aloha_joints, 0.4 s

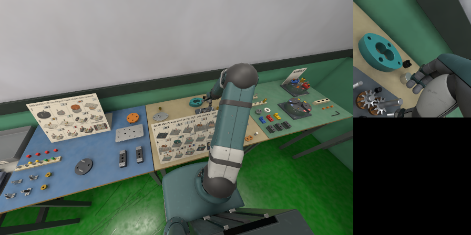R joints 24 39 103 0 -18, 615 -238 129, -4 -19 -98, 99 -16 -1, 40, tips 15 19 124, 21 74 125, 4 74 125. Torso joints 694. Base. Camera 13 158 818, 59 -12 -80, -20 -98 0
[0.412, 0.688, 1.799, -0.006, -0.320, 0.42, 0.015, 0.019, 0.124, 0.021, 0.074, 0.125, 0.004, 0.074, 0.125, 0.694, 0.000, 0.000, 0.000]

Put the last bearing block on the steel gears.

[0.411, 0.689, 1.798, -0.006, -0.320, 0.72, 0.015, -0.012, 0.123, 0.015, 0.105, 0.124, 0.006, 0.044, 0.078, 0.694, 0.000, 0.000, 0.000]
